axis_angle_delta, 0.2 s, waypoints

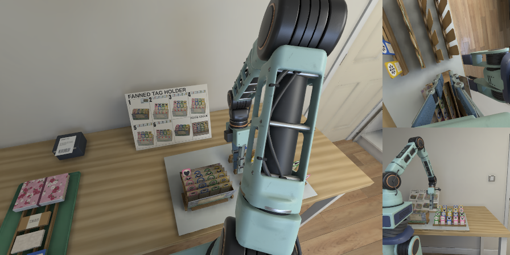R 344 -173 153, -36 0 -93, -93 0 36, 20. Base. Head -15 45. Camera -1 114 783, 68 -18 -71, -26 -97 0

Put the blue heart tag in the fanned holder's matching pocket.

position: -4.5 -9.1 1.0; rotation: -0.01 -1.00 0.01 10.6
base: 0.0 0.0 0.0
head: 0.9 0.0
